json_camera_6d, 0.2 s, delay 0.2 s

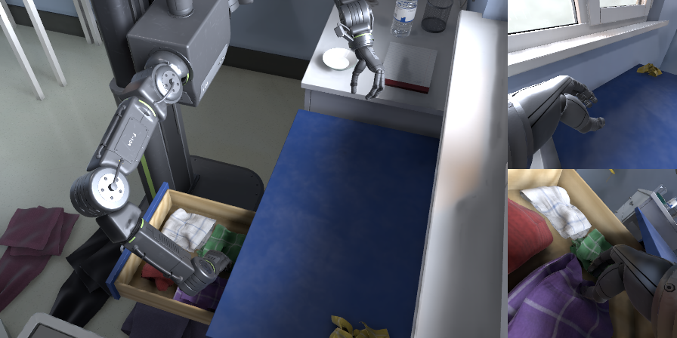R -110 278 1336, 4 62 78, 32 -75 58, 28, tips 13 19 104, 17 60 105, 3 60 105, -11 58 103, -24 60 92. L 282 -200 1305, -28 90 33, -80 -41 44, 29, tips 13 -18 105, 18 -60 105, 3 -60 105, -11 -60 102, -23 -62 92. Base. Camera 1217, -3 -64 -77
{"right": {"position": [-0.110, 0.278, 1.336], "rotation": [-0.947, -0.229, 0.226, 0.319, -0.750, 0.579], "gripper": 0.028, "thumb": [0.013, 0.019, 0.104], "index": [0.017, 0.060, 0.105], "middle": [0.003, 0.060, 0.105], "ring": [-0.011, 0.058, 0.103], "little": [-0.024, 0.060, 0.092]}, "left": {"position": [0.282, -0.200, 1.305], "rotation": [-0.530, 0.135, -0.837, -0.799, -0.411, 0.439], "gripper": 0.029, "thumb": [0.013, -0.018, 0.105], "index": [0.018, -0.060, 0.105], "middle": [0.003, -0.060, 0.105], "ring": [-0.011, -0.060, 0.102], "little": [-0.023, -0.062, 0.092]}, "base": [0.000, 0.000, 0.000]}

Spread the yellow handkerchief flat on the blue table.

{"right": {"position": [-0.109, 0.276, 1.338], "rotation": [-0.947, -0.229, 0.226, 0.320, -0.750, 0.579], "gripper": 0.029, "thumb": [0.013, 0.019, 0.104], "index": [0.018, 0.059, 0.105], "middle": [0.003, 0.060, 0.105], "ring": [-0.010, 0.060, 0.103], "little": [-0.023, 0.061, 0.091]}, "left": {"position": [0.282, -0.200, 1.305], "rotation": [-0.530, 0.134, -0.838, -0.799, -0.410, 0.440], "gripper": 0.030, "thumb": [0.012, -0.019, 0.105], "index": [0.018, -0.060, 0.105], "middle": [0.003, -0.061, 0.105], "ring": [-0.010, -0.060, 0.102], "little": [-0.023, -0.062, 0.091]}, "base": [0.000, 0.000, 0.000]}
